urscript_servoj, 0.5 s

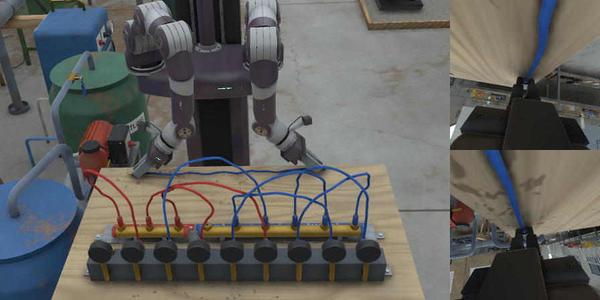R joints -31 53 26 109 -72 42 10, 322 -197 22, 6 -70 -71, 100 8 0, 11. L joints 2 48 36 113 -108 48 24, 294 357 22, -1 71 -70, -100 -2 -1, 12. Torso joints 738. Base. Camera 1737 240 1084, -82 -9 -57, -8 100 -5
servoj([-0.5392, 0.9269, 0.4467, 1.9016, -1.2480, 0.7304, 0.1831]) # right
rq_move(225) # right
servoj([0.0345, 0.8435, 0.6240, 1.9728, -1.8784, 0.8446, 0.4266]) # left
rq_move(222) # left
set_torso([0.738])
set_base([0.000, 0.000, 0.0000])

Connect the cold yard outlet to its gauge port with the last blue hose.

servoj([-0.5203, 0.7158, 0.4284, 2.0543, -1.2154, 0.6615, 0.1684]) # right
rq_move(254) # right
servoj([0.0690, 0.6231, 0.5784, 2.1349, -1.8559, 0.7285, 0.3951]) # left
rq_move(255) # left
